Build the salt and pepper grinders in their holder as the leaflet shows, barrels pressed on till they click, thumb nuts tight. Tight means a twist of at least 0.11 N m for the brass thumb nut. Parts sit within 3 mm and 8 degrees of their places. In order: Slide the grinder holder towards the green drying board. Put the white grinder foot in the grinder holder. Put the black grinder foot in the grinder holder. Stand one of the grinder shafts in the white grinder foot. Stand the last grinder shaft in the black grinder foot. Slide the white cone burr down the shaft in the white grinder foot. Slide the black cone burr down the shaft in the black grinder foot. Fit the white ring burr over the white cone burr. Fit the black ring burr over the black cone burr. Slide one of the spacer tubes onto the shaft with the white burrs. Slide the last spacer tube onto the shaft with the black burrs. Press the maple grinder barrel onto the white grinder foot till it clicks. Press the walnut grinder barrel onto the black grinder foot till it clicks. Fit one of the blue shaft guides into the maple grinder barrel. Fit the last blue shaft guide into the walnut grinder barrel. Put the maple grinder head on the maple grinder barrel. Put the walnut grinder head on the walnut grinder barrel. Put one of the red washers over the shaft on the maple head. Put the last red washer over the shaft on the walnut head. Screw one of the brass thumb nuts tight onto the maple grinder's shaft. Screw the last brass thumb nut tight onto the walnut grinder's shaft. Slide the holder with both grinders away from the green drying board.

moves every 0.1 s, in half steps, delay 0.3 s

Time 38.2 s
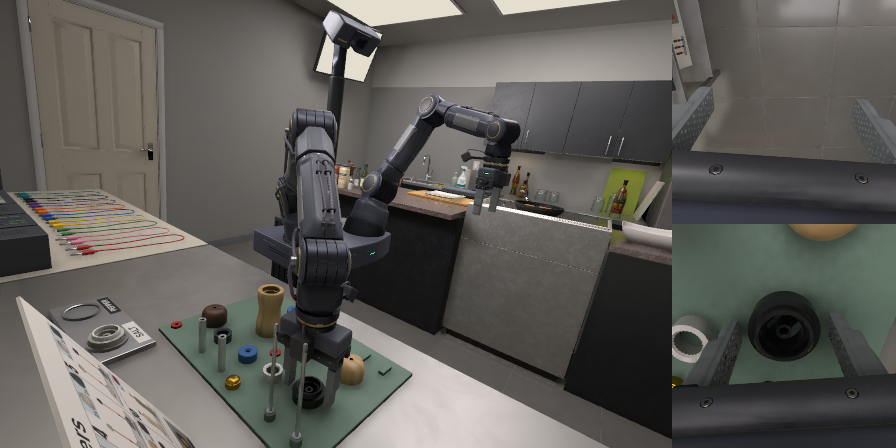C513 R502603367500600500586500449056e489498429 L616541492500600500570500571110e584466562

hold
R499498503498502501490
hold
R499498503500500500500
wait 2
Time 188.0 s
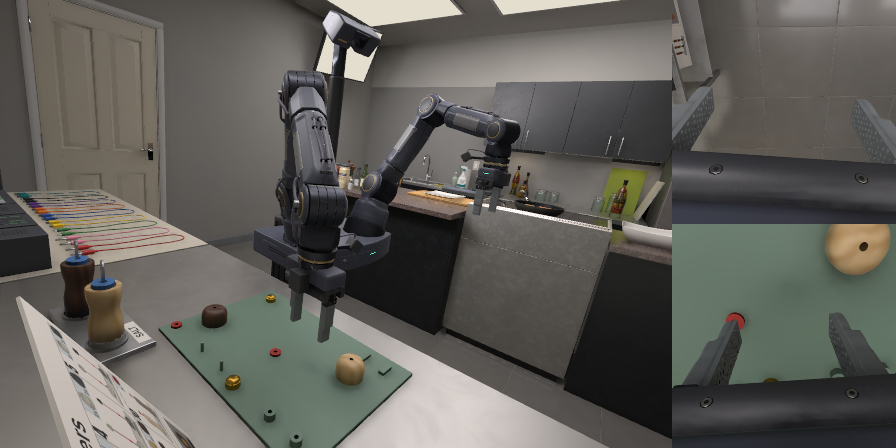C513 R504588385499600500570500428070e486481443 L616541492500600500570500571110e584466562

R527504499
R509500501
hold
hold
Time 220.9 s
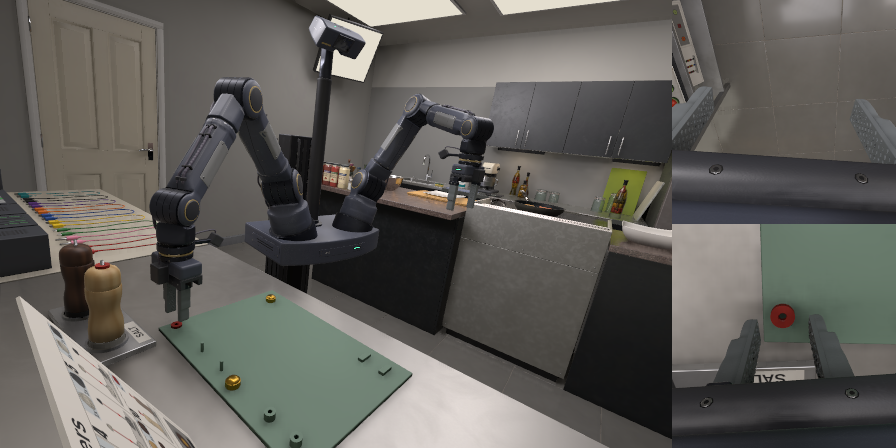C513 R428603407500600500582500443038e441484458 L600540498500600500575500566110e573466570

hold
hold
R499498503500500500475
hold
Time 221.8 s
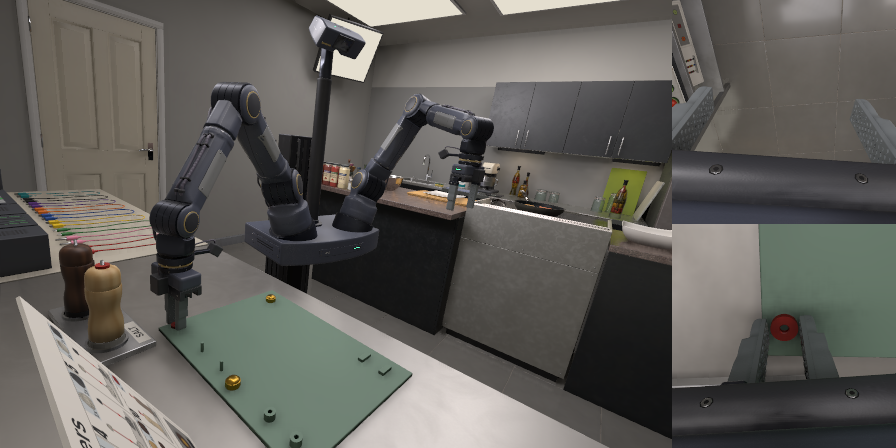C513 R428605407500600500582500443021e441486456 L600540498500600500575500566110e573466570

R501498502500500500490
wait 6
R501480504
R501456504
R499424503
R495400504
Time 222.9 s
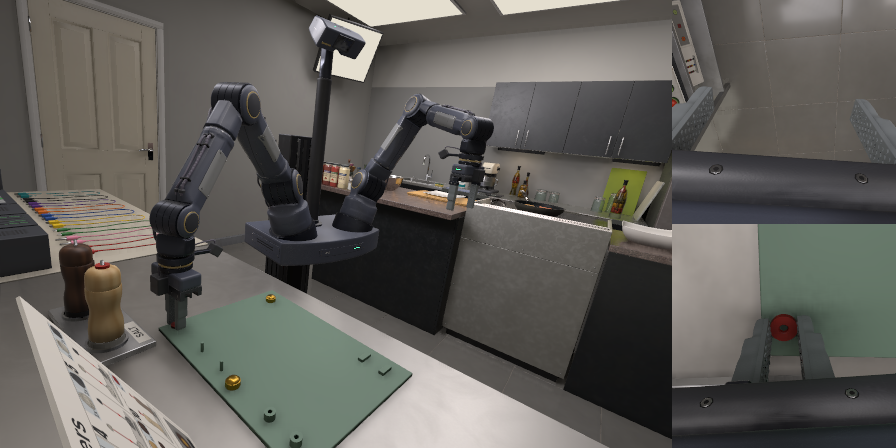C513 R428604407500600500582500443020e441485457 L600540498500600500575500566110e573466570

R482388502
R463394503
R437412503500502500500
R417430504
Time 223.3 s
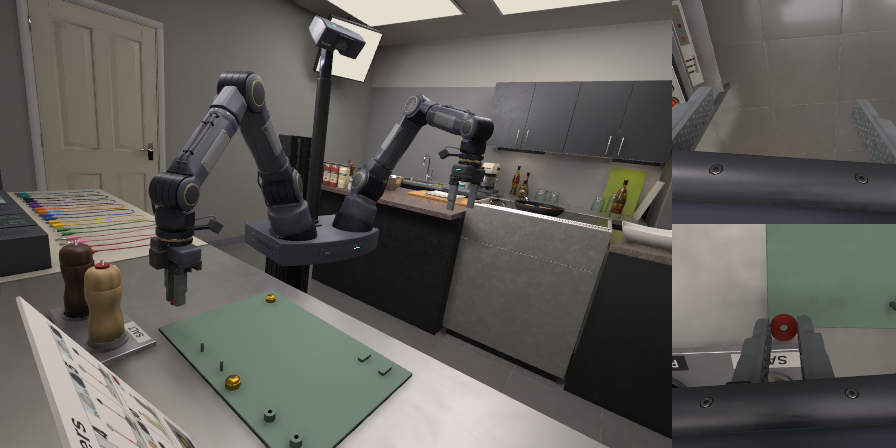C513 R425583407500600500582500443020e441477466 L600540498500600500575500566110e573466570

R402440505500504500500
R398444506
R396448507500504500500
R396448505
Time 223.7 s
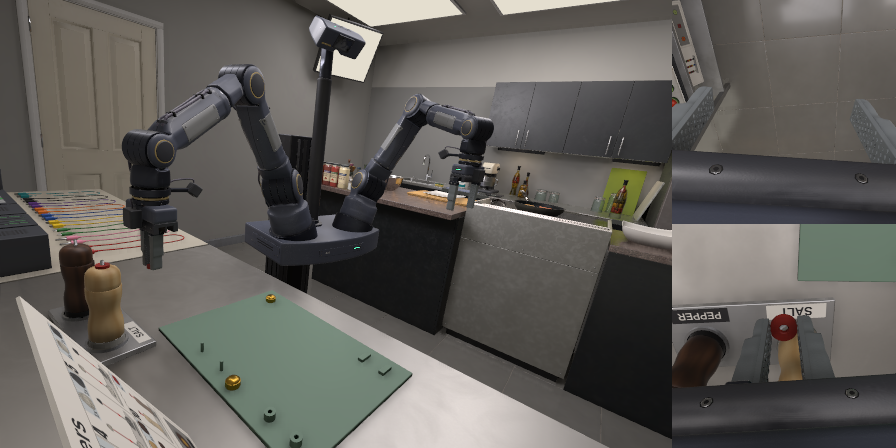C513 R410570407500600500581500442020e438474471 L600540498500600500575500566110e573466570

R399450504500504500500
R406452504
R424460506
R449474505
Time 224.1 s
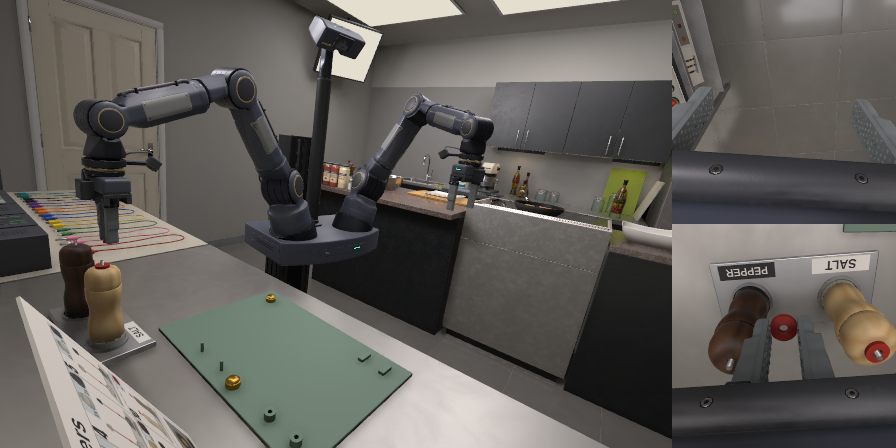C513 R389559408500600500580500440020e433478469 L600540498500600500575500566110e573466570

R474486505
R491494503500502500500
hold
hold
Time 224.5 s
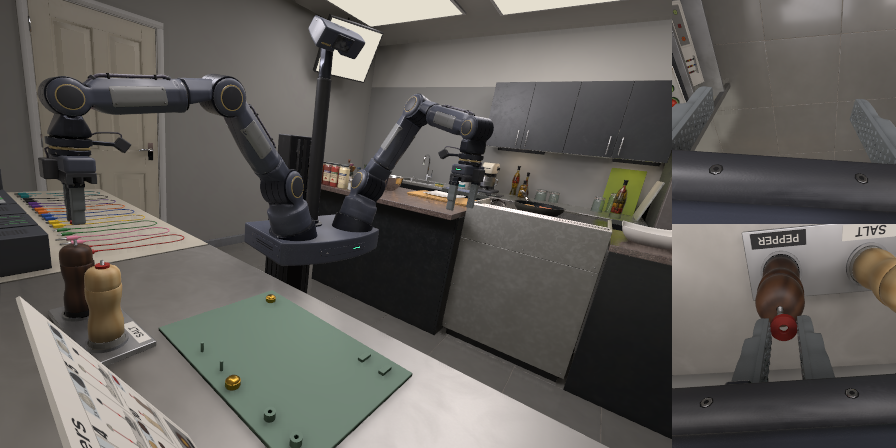C513 R377553408500600500580500439020e428482467 L600540498500600500575500566110e573466570

R500514500
R500530500499500503500
R500540500
R499536503
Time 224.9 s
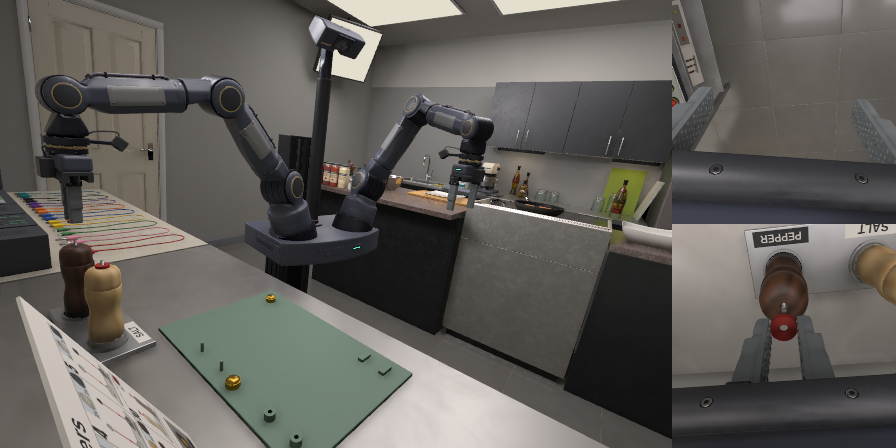C513 R377554408500600500579500439020e428483466 L600540498500600500575500566110e573466570

R499530504
R499522504
R501518502
R501514502
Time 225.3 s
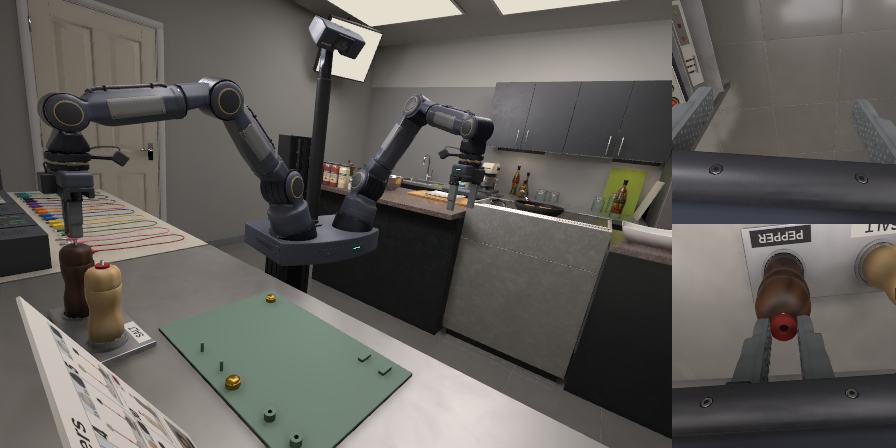C513 R377562408499600500579500439020e427484465 L600540498500600500575500566110e573466570

R501508502
hold
hold
R499498504500500500515
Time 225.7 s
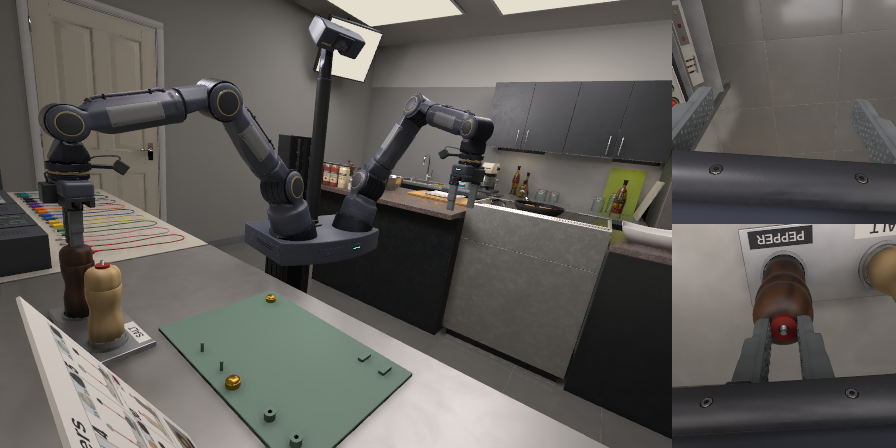C513 R377565408499600500579500439020e427485464 L600540498500600500575500566110e573466570

hold
hold
R501498502
hold
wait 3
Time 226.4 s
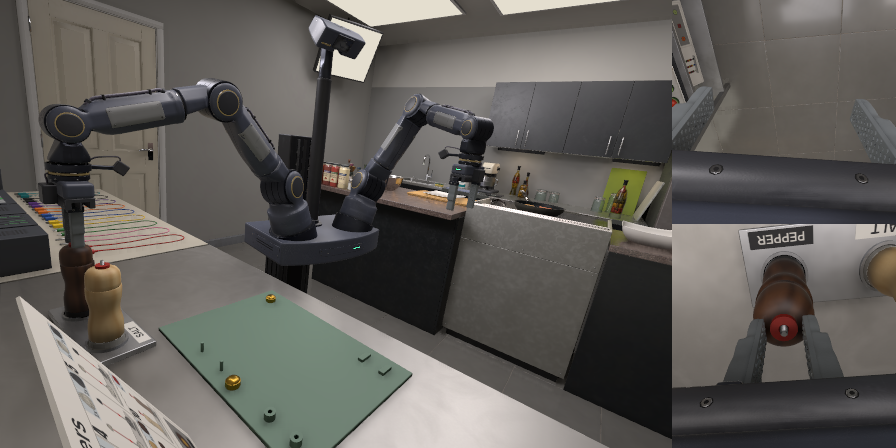C513 R377565408499600500579500439035e427485464 L600540498500600500575500566110e573466570

R499478504
R501460504500500500505
R510446499500498500500
R525448493500494500500
R552470479500484500500
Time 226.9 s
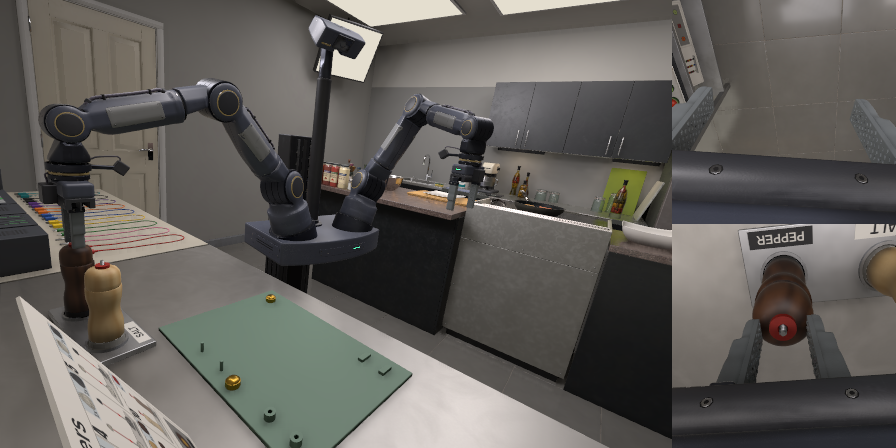C513 R377563408499600500579500439035e428484465 L600540498500600500575500566110e573466570

R582496467500474500500
R602514460502468499500
R604514459500468500500
R604514459499470498500
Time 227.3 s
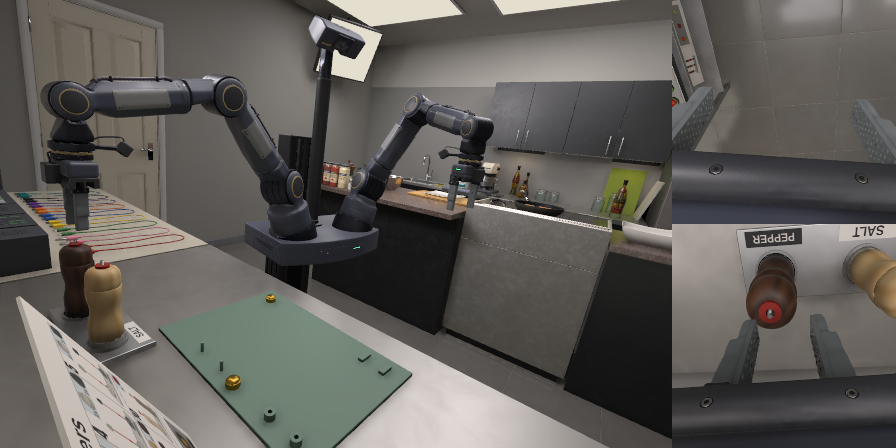C513 R387556403499600500585500447040e432481466 L600540498500600500575500566110e573466570

R606514458499470498500
R606516458500468500500
R602514460500468500500e521508482
R604514459500468500500
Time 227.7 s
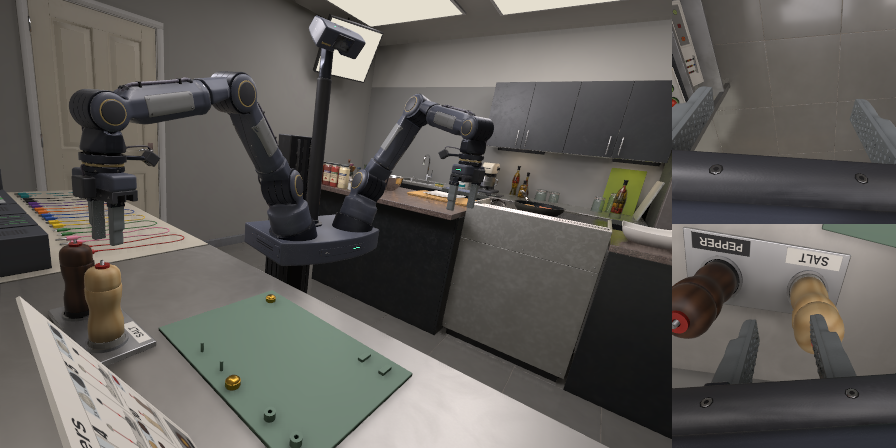C513 R406559396500600500594500465040e438480464 L600540498500600500575500566110e573466570

R604516459499470498500
R600522460499468498500
R599530461500466500500
R595544462498476501500
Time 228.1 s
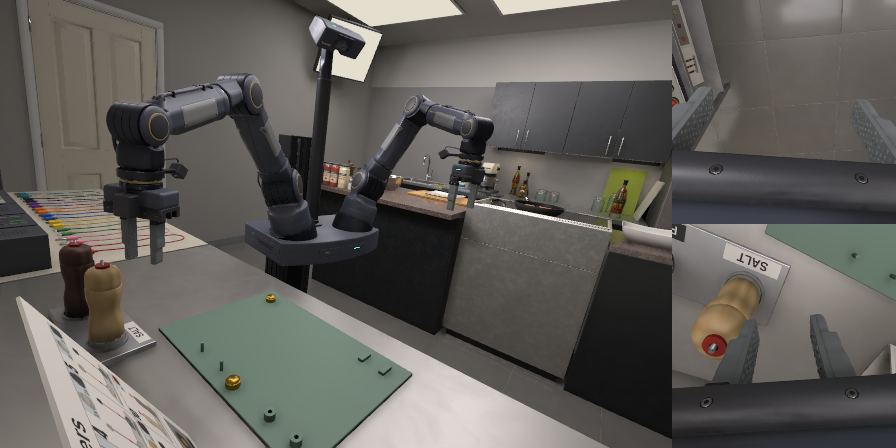C513 R430563386500600500599500489040e443482460 L600540498500600500575500566110e573466570

R590554466
R582566469
R574576470
R570582471
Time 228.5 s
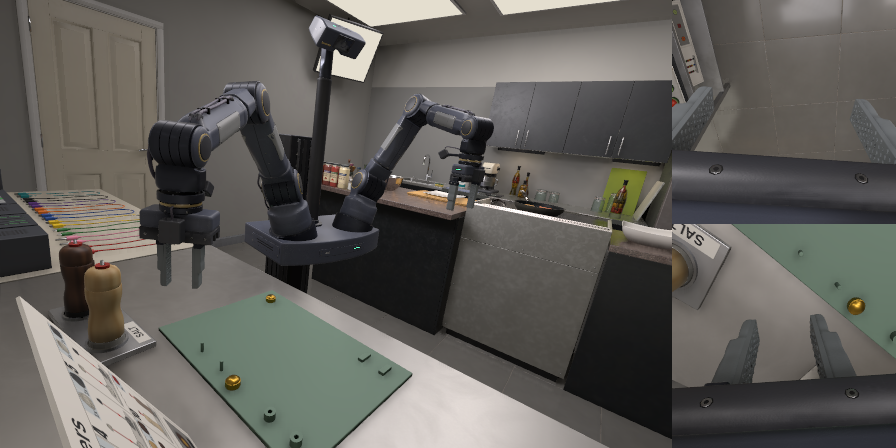C513 R450572377500600500600500506040e450488452 L600540498500600500575500566110e573466570

R567578474
R551560482
R534542488
R517518494
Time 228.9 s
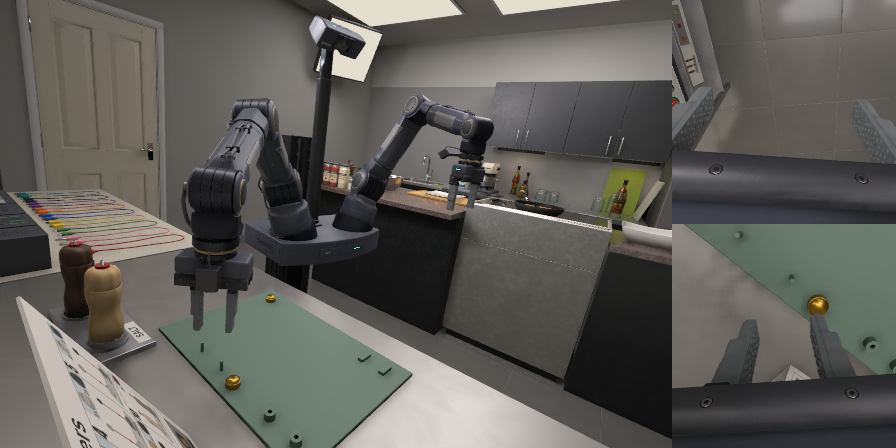C513 R465588371500600500600500506040e458499444 L600541498500600500575500566110e573466570

R506504500
hold
hold
hold
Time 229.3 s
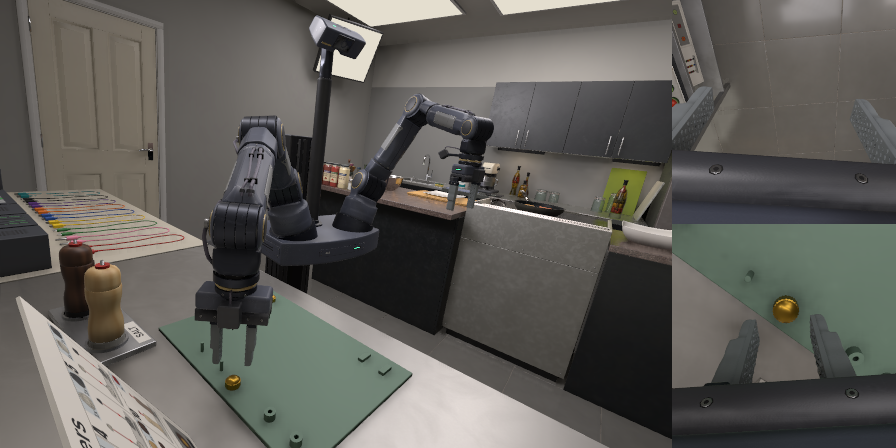C513 R470594369500600500600500506040e461504441 L600540498500600500575500566110e573466570

hold
R499498503
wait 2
R499510503
R499524503502500499500
R499538503
R501542502
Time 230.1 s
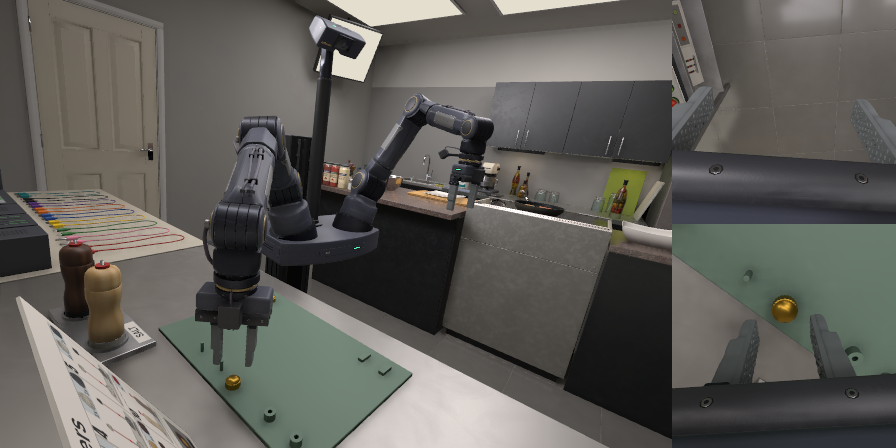C513 R470595369500600499600500506040e460504441 L600540498500600500575500566110e573466570

R501536502
R501522502
R501510502
R501502502
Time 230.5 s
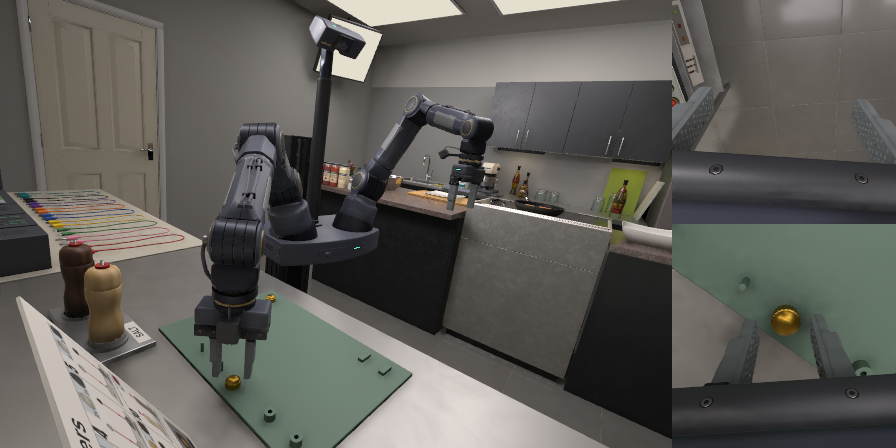C513 R469603369500600501600500506040e461509439 L600540498500600500575500566110e573466570

R499498503
R499498503500500500476
hold
hold
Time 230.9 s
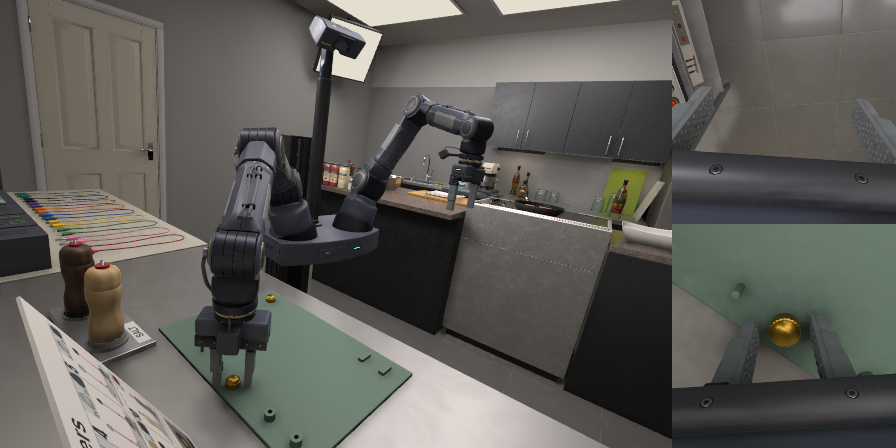C513 R469605369500600500600500506040e461510438 L600540498500600500575500566110e573466570

hold
hold
hold
hold
hold
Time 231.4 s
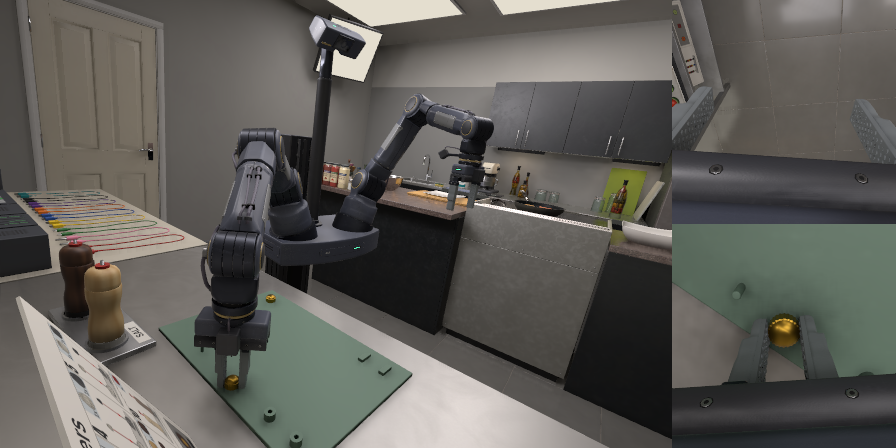C513 R469605369500600501600500506024e461510438 L600540498500600500575500566110e573466570

R499480503498500501490
R495460504498498501500
R474446511500492500500
R449442518502484499500
R428440523500478500500
R418436527500476500500
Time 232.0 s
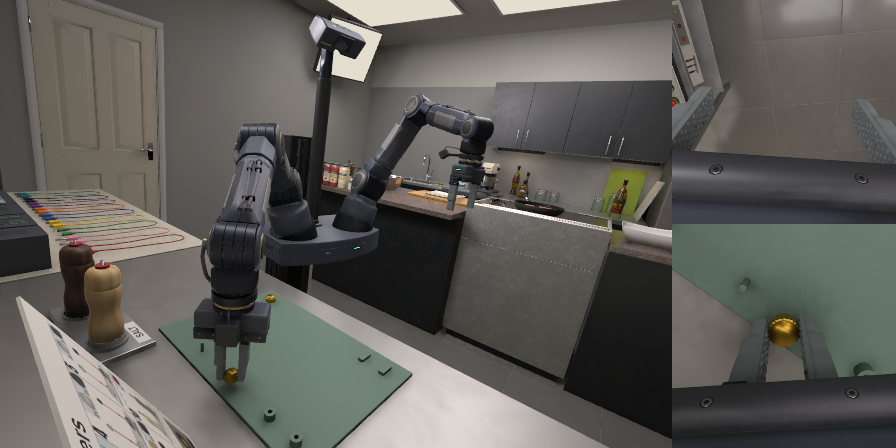C513 R467598370500600500600500508023e459506440 L600541498500600500575500566110e573466570

R414434528500474500500
R412434527500474500500
R410434528500472500500
R413436529500474500500
